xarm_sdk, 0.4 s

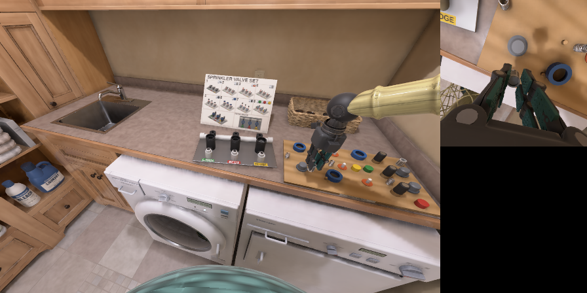R 603 -315 108, 0 0 -100, -2 -100 0, 20. Base. Camera 133 7 558, 76 7 -64, 10 -100 0
arm.set_servo_cartesian([602.8, -315.2, 108.4, -179.8, 0.1, -1.1])
arm.set_gripper_position(150)
base.move(0.0, 0.0, 0.0)

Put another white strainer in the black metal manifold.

arm.set_servo_cartesian([644.9, -236.2, 137.4, -180.0, 0.3, -1.1])
arm.set_gripper_position(2)
